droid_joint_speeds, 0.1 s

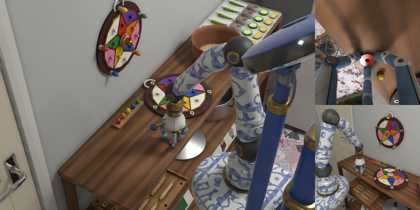R joints 21 13 28 134 -10 35 65, 371 30 853, -1 1 -100, 64 -77 -1, 29, tips 0 -24 145, 20 12 145, -18 10 144. Torso joints 471. Base. Camera -392 997 2179, 48 -55 -68, -75 -66 0

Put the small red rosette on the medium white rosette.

[0.14, -0.27, 0.07, -0.14, 0.27, 0.37, -0.31, 0.81, 0.000, 0.000, 0.000, 0.000, 0.000, 0.000, 0.000, 0.000, 0.000, 0.000, 0.000, 0.000, 0.00]
